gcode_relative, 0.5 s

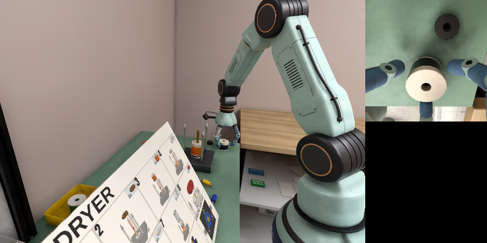R 245 -346 31, 0 0 -100, -48 -88 0, 60, tips 0 -37 146, 33 19 146, -33 19 146. Base. Camera 203 543 448, 24 -91 -35, -96 -27 3

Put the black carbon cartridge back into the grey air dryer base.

G91 G1 X0.0 Y0.0 Z0.0 A0.0 B0.0 C0.0 S28.0
M100 (thumb) 0.0 11.8 -1.9
M100 (index) -14.4 -7.9 -3.0
M100 (middle) 14.7 -8.3 -2.7
